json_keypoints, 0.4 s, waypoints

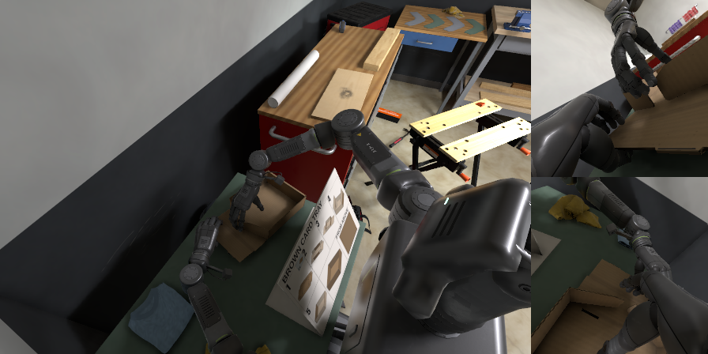R 456 -218 882, -16 10 -98, 27 96 6, 96, tips 15 -12 123, 21 106 124, 4 106 125, -13 107 122, -28 104 102. L 554 -140 838, 22 -63 -74, -25 70 -67, 36, tips 15 -23 124, 21 -73 125, 4 -75 125, -12 -71 122, -28 -73 110. Base. Camera 167 184 1689, 31 -57 -76, -89 -46 -2
{"right": {"points": [474.5, -230.7, 999.5, 439.8, -274.1, 878.3, 471.2, -162.6, 884.9], "thumb": [14.9, -12.1, 123.0], "index": [21.3, 106.0, 124.1], "middle": [4.0, 106.2, 125.1], "ring": [-12.8, 106.5, 122.0], "little": [-28.3, 104.3, 102.3]}, "left": {"points": [527.2, -63.7, 927.1, 546.8, -120.1, 819.2, 560.8, -159.4, 857.0], "thumb": [15.3, -23.0, 123.7], "index": [21.2, -73.1, 125.2], "middle": [4.2, -75.4, 125.1], "ring": [-12.3, -71.4, 121.9], "little": [-27.7, -73.3, 109.6]}, "base": [0.0, 0.0, 0.000]}

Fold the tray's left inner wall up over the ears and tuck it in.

{"right": {"points": [475.0, -228.1, 976.3, 439.9, -273.9, 856.1, 471.6, -162.4, 860.5], "thumb": [15.0, -12.7, 122.4], "index": [21.2, 105.6, 123.6], "middle": [4.0, 106.3, 125.1], "ring": [-12.7, 106.7, 122.0], "little": [-28.3, 104.4, 102.4]}, "left": {"points": [526.9, -63.8, 927.3, 547.6, -123.2, 822.4, 559.5, -156.3, 854.3], "thumb": [15.4, -28.7, 123.6], "index": [21.2, -68.6, 125.2], "middle": [4.2, -70.9, 125.1], "ring": [-12.2, -67.6, 121.9], "little": [-27.7, -69.7, 109.6]}}
